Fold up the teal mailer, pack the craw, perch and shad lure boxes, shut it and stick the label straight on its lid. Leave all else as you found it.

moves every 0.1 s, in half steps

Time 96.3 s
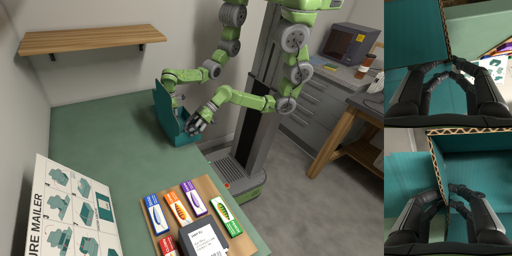C539 R477675486500600501545501411000t518493646i518505645m482505645r482493645e535622537 L503660441433562458540482410005t519510646i518489646m482497646r482508646e621632469

Rt500508496i500490495m500491496r500510496 Lt500498499i500504499m500503499r500497499
R505506505502502498500t500499500i500500501m500501500r500499500 Lt500501500i500499500m500499500r500501500
R505506503t500499500i500501500 Lt500501500i500499500r500501500
Rt501498500i500501500m500501500r500499500 Lt500502500i500498500m500499499r500502500
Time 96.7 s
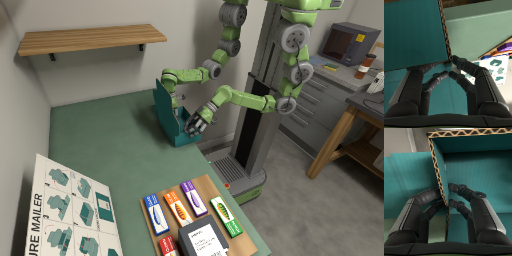C539 R478675487500600501544501410001t517491646i518508645m482507645r482491646e535622537 L503661441434562458539481410009t519511646i518487646m482495647r482509646e621632469

Ri500502500m500501500r500499500 Lt500502500i500498500m500498500r500502500
Rt500495500i500506500m500506500r500495500 Lt500506500i500495500m500493500r500506500
Rt500488500i500513500m500514500r500487500 L502500502t500511500i500488500m500483500r500512500
Rt500484501i500514501m500518501r500481501 Lt500508500i500491500
